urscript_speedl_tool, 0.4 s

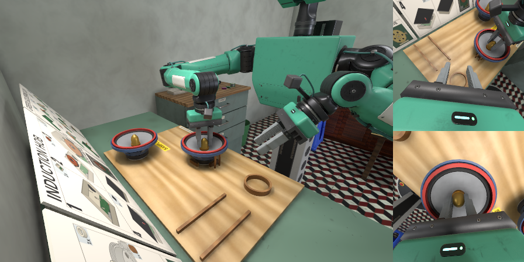R 23 329 587, 1 100 0, -96 1 -26, 27. L 162 241 417, -70 70 12, 16 0 99, 41. Base. Camera 411, -1 43 90, 100 1 0

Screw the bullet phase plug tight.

speedl(in_tool([0.002, -0.001, 0.000, -0.02, 0.00, 2.03]), a=5) # right
rq_move(209) # right
speedl(in_tool([-0.001, -0.001, 0.000, 0.00, 0.00, 0.00]), a=5) # left
rq_move(161) # left
set_base([0.000, 0.000, 0.000])
